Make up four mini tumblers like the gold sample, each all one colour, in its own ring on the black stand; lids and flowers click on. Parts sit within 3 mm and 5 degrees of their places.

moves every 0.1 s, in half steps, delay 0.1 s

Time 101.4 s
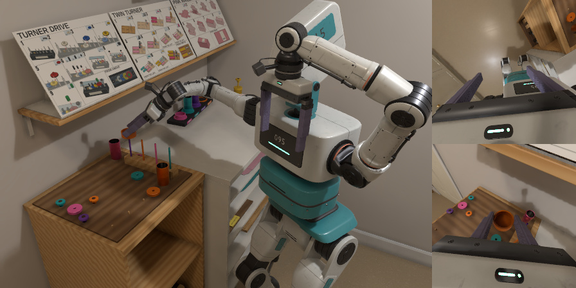C529 R410666567423564500500500600058e485643633 L547617467500600500440500580128e614579439

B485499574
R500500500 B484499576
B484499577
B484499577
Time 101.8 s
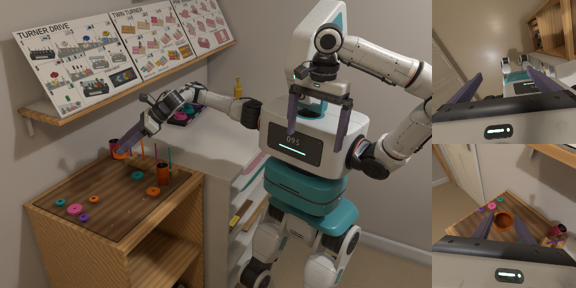C529 R412666531426564482477500597047e469643612 L569617465500600500423500564128e640579454

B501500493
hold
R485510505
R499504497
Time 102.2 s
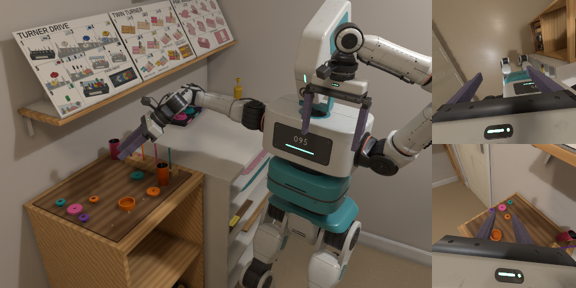C529 R412667530426565481475500597047e471643614 L569618465500600500423500563128e638579453

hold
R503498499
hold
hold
